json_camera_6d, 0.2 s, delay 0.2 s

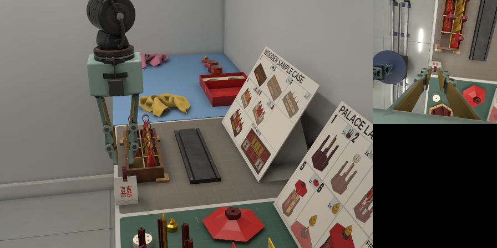R -155 71 1146, 2 92 39, 99 -7 11, 24. Camera 651, -3 -92 -40
{"arm": {"position": [-0.155, 0.071, 1.146], "rotation": [-0.125, -0.389, 0.913, 0.992, -0.069, 0.106], "gripper": 0.024}}

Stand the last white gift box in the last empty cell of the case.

{"arm": {"position": [-0.155, 0.082, 1.150], "rotation": [-0.125, -0.389, 0.913, 0.992, -0.071, 0.105], "gripper": 0.024}}
